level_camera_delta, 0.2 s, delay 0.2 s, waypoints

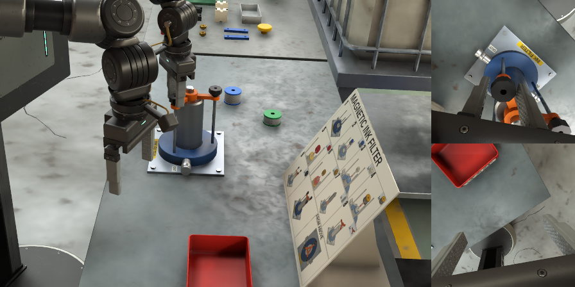R -118 664 962, 0 100 0, -39 0 -92, 110. L -60 749 1411, 0 100 0, -45 0 89, 39. Base. Camera 947, 3 53 85, 100 -5 0

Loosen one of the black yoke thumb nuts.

R500500500 L499500500500619500500 B500500499
